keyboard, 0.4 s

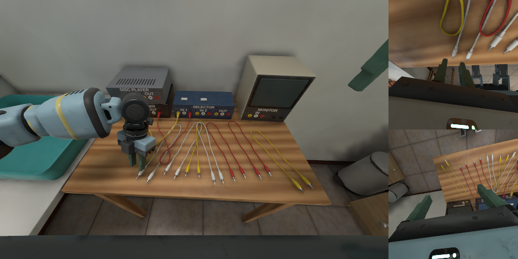R 334 109 199, 0 100 0, -100 0 0, 110. L -198 420 205, -17 91 -37, 91 0 -43, 28. Base. Head 0 49. Camera 480, 0 75 66, 100 0 0

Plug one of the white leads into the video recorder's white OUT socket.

L> f5 s1 e1
